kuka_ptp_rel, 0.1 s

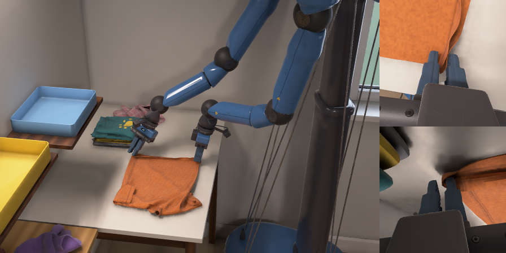R joints -5 23 40 15 -32 117, 638 -136 29, 51 18 -84, -75 57 -34, 11. L joints -48 6 71 -10 -69 37, 380 -67 29, 21 0 -98, -24 -97 -5, 14. Torso joints 826. Base. Camera 602 1695 1232, -9 -85 -51, -99 10 0

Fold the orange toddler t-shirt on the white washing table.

R: PTP_REL {A1 0.06, A2 -0.20, A3 0.30, A4 0.04, A5 -0.08, A6 -0.07}
R: GRIP(16.9)
L: PTP_REL {A1 0.02, A2 0.27, A3 -0.42, A4 0.25, A5 -0.11, A6 -0.08}
L: GRIP(21.2)
